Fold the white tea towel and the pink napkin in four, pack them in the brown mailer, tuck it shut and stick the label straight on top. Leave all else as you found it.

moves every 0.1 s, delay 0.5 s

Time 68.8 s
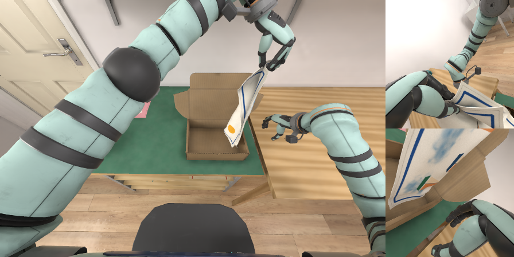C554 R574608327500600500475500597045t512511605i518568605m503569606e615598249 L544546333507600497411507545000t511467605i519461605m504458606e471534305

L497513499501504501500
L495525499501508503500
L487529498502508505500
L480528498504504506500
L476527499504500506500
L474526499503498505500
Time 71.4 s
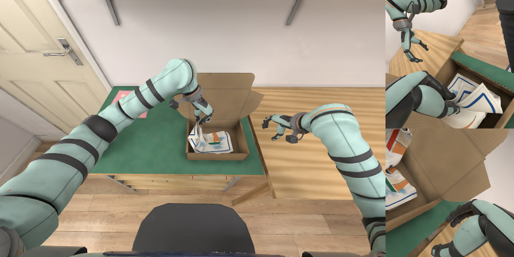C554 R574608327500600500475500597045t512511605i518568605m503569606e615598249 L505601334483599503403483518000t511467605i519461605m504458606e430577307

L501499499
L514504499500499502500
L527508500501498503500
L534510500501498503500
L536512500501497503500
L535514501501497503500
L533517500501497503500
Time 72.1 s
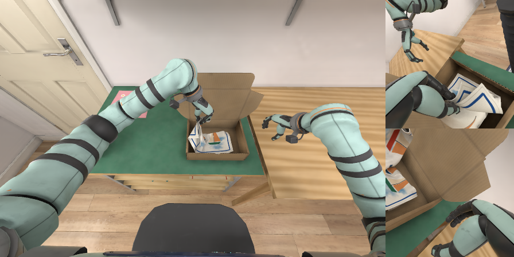C554 R574608327500600500475500597045t512511605i518568605m503569606e615598249 L506601334483598503403483518000t511467605i519461605m504458606e430577307

L529521500502497502500
L526526501502497501500
L524528501501497501500
L522530500501497500500
L516532500501497498500e517502493
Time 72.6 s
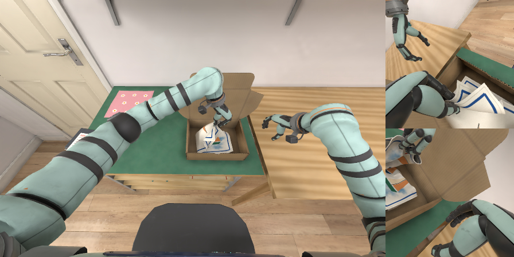C554 R574608327500600500475500597045t512511605i518568605m503569606e615598249 L524609335476597502404476513000t511467605i519461605m504458606e448576308

L510533500501498496500e509501496
L504528501501499495500e503503497
L500521500501499495500e499504498
L498511500e499503499
Le501501499
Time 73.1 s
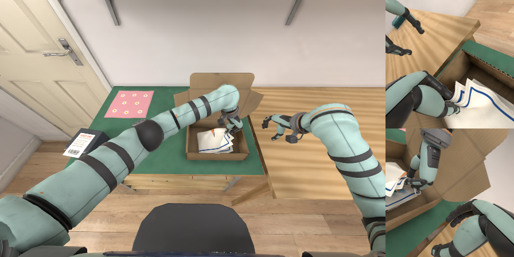C554 R574608327500600500475500597045t512511605i518568605m503569606e615598249 L538625336473596501404473508000t511467605i519461605m504458606e464577302

hold
hold
hold
L500498498t504478491i497513494m500507496
L501497498t503492496i499499499m499497498e504496501
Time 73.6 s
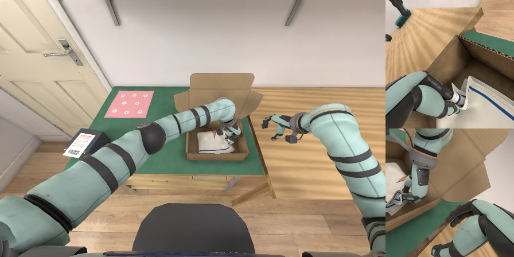C554 R574608327500600500475500597045t512511605i518568605m503569606e615598249 L540637337479598501403479506000t511467605i519461605m504458606e466579301

L503495499t502510499i500484501m499483501e505492502
L504490499t502517500i501477501m500480500e505490503
L501477499t503520500i499477499m500483500e499483508
L497464499t501512500i499486499m500491499e491478512
L491457498500499499500i499495500e482478514
L484458496500497498500
L477468496500492497500t499500500i500501500
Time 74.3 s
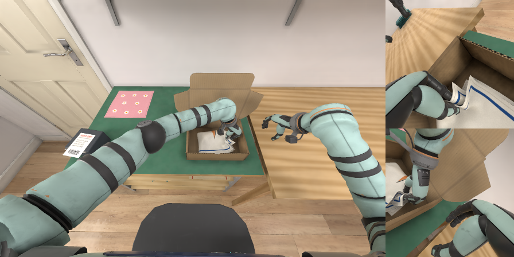C554 R574608327500600500475500597045t512511605i518568605m503569606e615598249 L541636336479598502402479506000t511467604i518457606m503454605e467577302

L471480495500486496500e457499509
L466487493501484495500e452504505
L463490492502484494500
L462492492501483494500
L462493492501483494500
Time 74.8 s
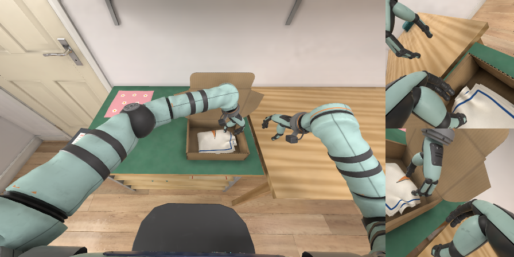C554 R574608326500600500475500597045t512511605i518568605m503569606e615598249 L539619336480598502402480504036t513485604i518436606m503437605e458567308

L463492493501484494500
L463492493501484495500
L462493492502483495500
L462493492502483495500
L463492492501484495500
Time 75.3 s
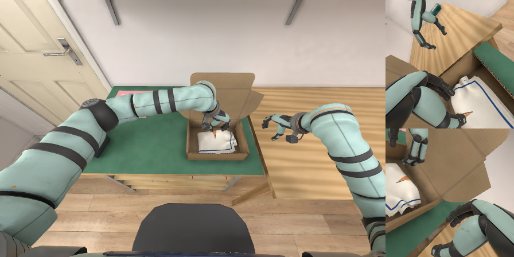C554 R574608326500600500475500597045t512511605i518568605m503569606e615598249 L521612333490600501404491475036t512485604i518437605m503436605e432567311

L465492493501485495500
L471494494501488496500
L479496496501491497500
L489498497
L497498499500498500500
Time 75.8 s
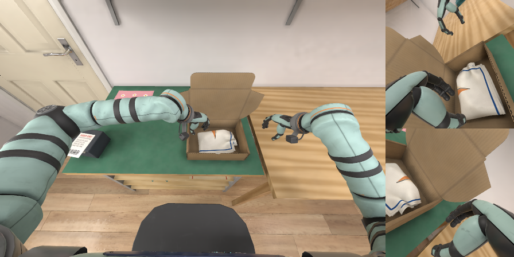C554 R574608327500600500475500597045t512511605i518568605m503569606e615598249 L502608329501600503416502446036t512485604i518437605m503436605e408567305

hold
L500499499500500500500
hold
B500505500
B500514500
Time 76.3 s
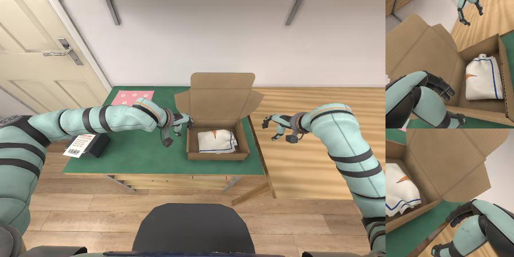C554 R574608327500600500475500597045t512511605i518568605m503569606e615598249 L489606327507600506428509431036t512485604i518437605m503436605e396567298

B501523500
B501532500
B501541500
B501548500
B501555501
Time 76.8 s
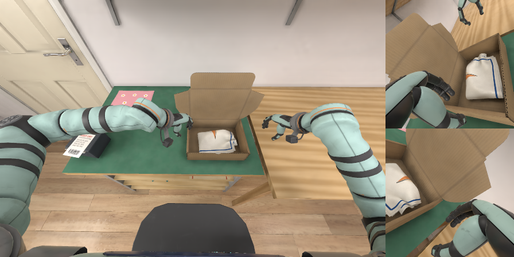C554 R574608327500600500475500597045t512511605i518568605m503569606e614598249 L488606327506600506429508430036t512485604i518437605m503436605e394567297

B502560501
B502564500
B502566500
B502567501
B501567501
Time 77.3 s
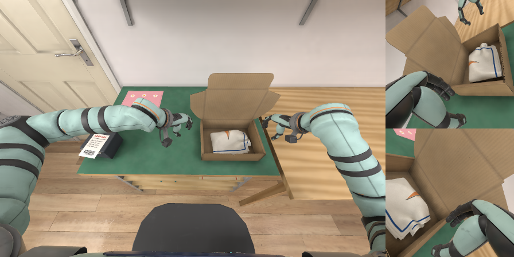C554 R573608327500600500475500597045t512511605i518568605m503569606e614597249 L488606327507600506429509430036t512485604i518437605m503436605e394567297

B501566500
B502563500
B502558501
B501552501
B501545500
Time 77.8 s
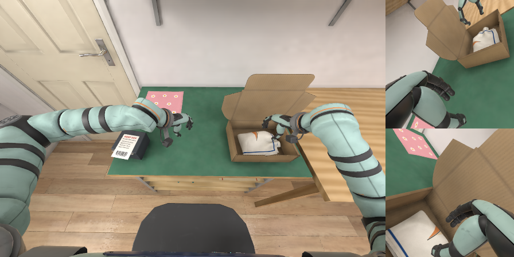C554 R574608327500600500475500597045t512511605i518568605m503569606e615598249 L489606327507600506429509430036t512485604i518437605m503436605e395567297

B501538500
B501529500
B500519500
B500510500
hold
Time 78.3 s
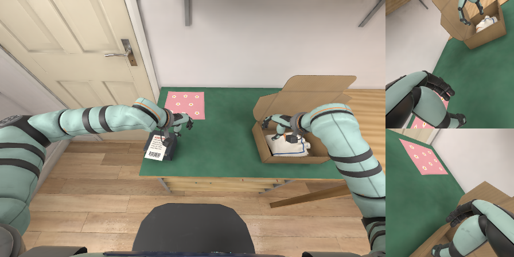C554 R574608327501600500475500597045t512511605i518568605m503569606e616598249 L489606327507600505429509430036t512485604i518437605m503436605e397567297

hold
hold
hold
hold
R488500514500502499500t500497500i500502500m500502500 L495501516500495500500t500503500i500496500m500497500
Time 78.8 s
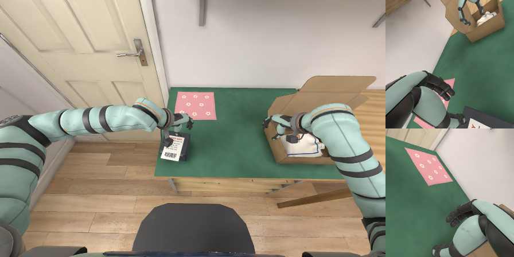C554 R575608327501600500475500597045t512511605i518568605m503569606e617598249 L490606327507600506429509430036t512485604i518437605m503436605e397567298

R479502529500503499500t500492500i500508500m500508500 L493504534499490501500t500509500i500491500m500491500
R475503537500504499500t500487500i500513500m500513500e476506541 L492506543499487502500t500514500i500486500m500486500
R473504540501505499500t500485500i500513501m500515500 L492506546499486502500t500517500i500483500m500483500
R471503540501505500500 L491505547500485501500t500515500i500489501m500486500
R471502539501504499500i500505499 L490505546500485502500i500492500
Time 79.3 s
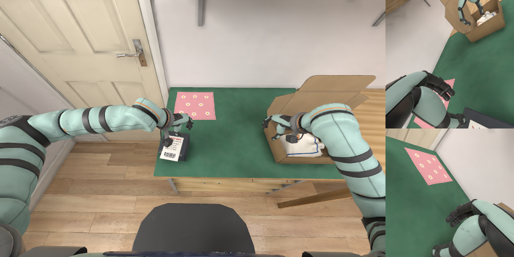C554 R574608327500600500475500597045t512511605i518568605m503569606e615598249 L489606327507600506429509430036t512485604i518437605m503436605e395567297

R471502539501504499500 L491505546500486502500
R471503539502505499500 L491505546500486502500
R471503539502505499500 L491505547501485502500
R471503539501504499500 L491505547501485502500
R471503540501505499500 L491505547500485502500
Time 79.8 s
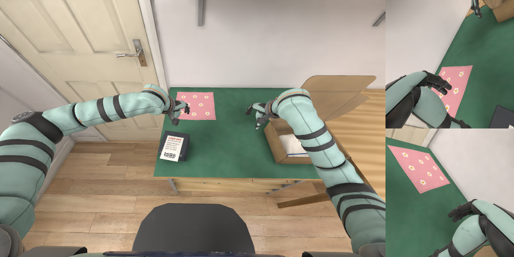C554 R561611346501600499483501599077t512495605i518584606m503584606e603599270 L485610349503600504447505415072t512503605i518418606m503418605e401567301

R471503540502505499500 L491505546500485502500
R472503539502504499500 L492504542501487502500
R473503538502504499500 L494503536501489502500
R474502535502504500500 L495502527501491501500
R477501530502504500500 L496501517501494501500
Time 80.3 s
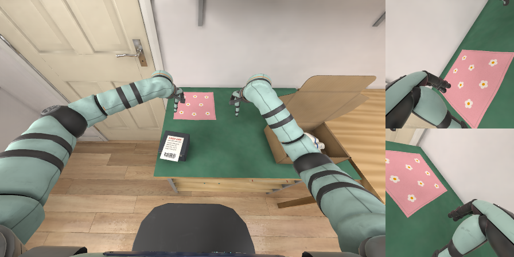C554 R546613368503600499492502600078t512493604i518582606m503586606e585595288 L480613376498600502472501404080t512507604i518415606m503415605e414568307

R483500521502503499500 L498499507
R489499513
R495499506
hold
hold
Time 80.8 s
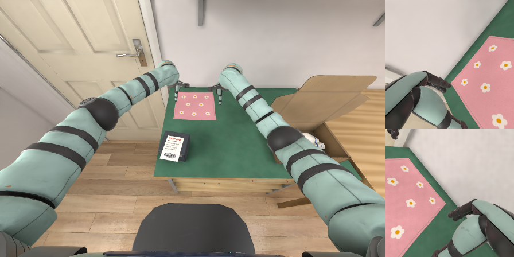C554 R531616390505600499500501600078t512493604i518582606m503586606e564583302 L476617397496600499494499400080t512507604i518415606m503415605e436565311

hold
hold
hold
R500498497 L500498497
hold
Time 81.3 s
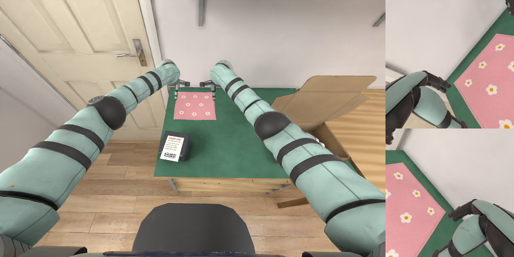C554 R526617398506600500503500600078t512493604i518582606m503586606e554574306 L475617400495600500496500400080t512507604i518415606m503415605e440565311

R500498497
L500497497
hold
L500499497
R500504498499500500500e495506501 L500505498e503510501
R500514498e495521502 L500514498e501525502
R500523498e496533502 L500523498e499537503
R500526499e496535502 L500526499e499540502
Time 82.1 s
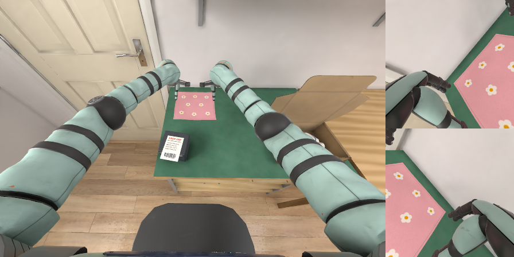C554 R526617398506600500503500600078t512493604i518582606m503586606e554575306 L476617399495600500496500400080t512507604i518415606m503415605e440565311

R500523499e497533502 L500523499500500500500e499537503
R500517498e497532503 L500517498e498534504
R500515497e496532503 L499515497e498534504
R500513497e495531503 L499513498e499534504
R500508498e494530504 L500509498e500534504
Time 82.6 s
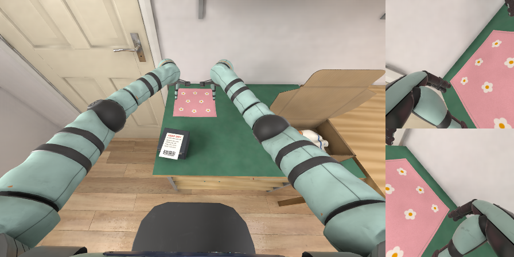C555 R526618395505600499503501600078t512493604i518582606m503586606e553578304 L476618397495600500496499400080t512507604i518415606m503415605e439569309

R500501499e492522503 L500500498501500500500e503526503
R501496499501501500500e493507502 Le505511501
hold
hold
hold
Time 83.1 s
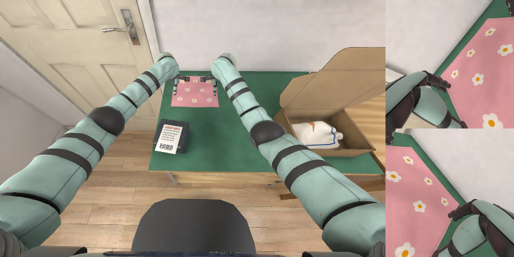C558 R526617388505600499503501600078t512493604i518582606m503586606e552585297 L475617390495600499496499400080t512507604i518415606m503415605e436577303

R500509509 L501508509
R501517518499499500500 L501516517500499501500
R502519513 L501518512
R501516503 L500515503
R500508498501500500500 L500508498
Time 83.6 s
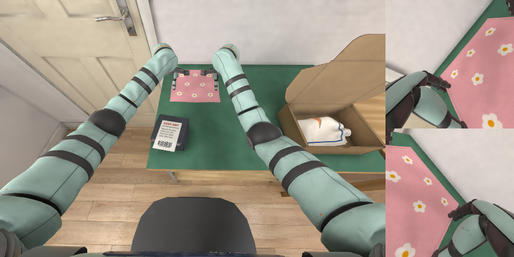C559 R526612385505600500504500600078t512493604i518582606m503586606e549587295 L475612387495600500496500400080t512507604i518415606m503415605e437579301

L499502497
Ri501504499
Rm500499500
Rt500503500i501502499m500498500 Lt500497500m500503500
Rt500509500i500495499m500492500 Lt500491500i500507500m500509500
